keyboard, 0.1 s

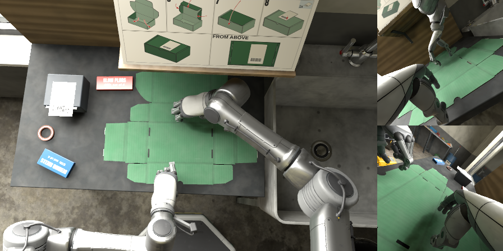R 21 1047 245, 2 100 0, -100 2 2, 63, tips 12 11 134, 25 90 135, 6 91 135, -11 92 131. L -49 1044 40, 0 97 23, -1 23 -97, 22, tips 15 -24 122, 17 -77 123, 6 -47 80, -11 -43 72. Base. Camera 1079, 1 98 20, 100 -1 0

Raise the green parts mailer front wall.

R> f2 w5 L> f4 x1
